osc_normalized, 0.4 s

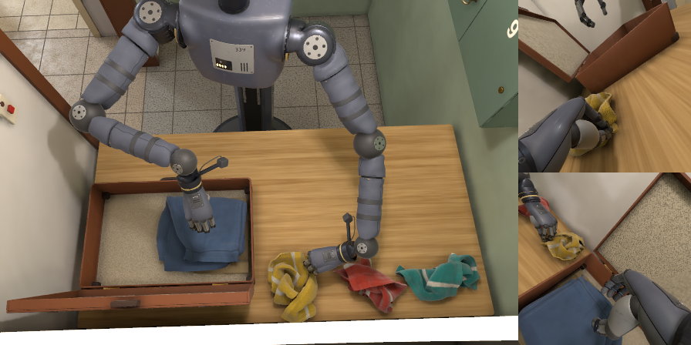R 525 -10 212, 0 0 -100, 90 45 0, 46, tips 15 16 124, 21 77 125, 4 78 125, -12 78 122, -27 80 109. L 570 333 23, 10 -23 -97, -37 89 -26, 0, tips 14 -44 125, 21 -50 125, 4 -51 127, -13 -47 122, -27 -49 110. Base. Camera 795 226 1402, -34 -9 -94, -19 98 -2

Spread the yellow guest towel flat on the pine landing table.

[0.000, 0.000, 0.000, 0.000, 0.000, 0.000, 0.03, 0.000, 0.000, 0.000, 0.000, 0.000, 0.000, 0.000, 0.000, 0.000, 0.000, 0.000, 0.000, 0.000, 0.000, 0.000, -0.003, 0.005, 0.012, 0.000, 0.000, 0.000, 1.00, 0.014, -0.075, -0.072, -0.003, 0.046, -0.036, 0.005, 0.026, -0.017, 0.000, 0.000, 0.000, 0.000, 0.000, 0.000, 0.000, 0.000, 0.000]
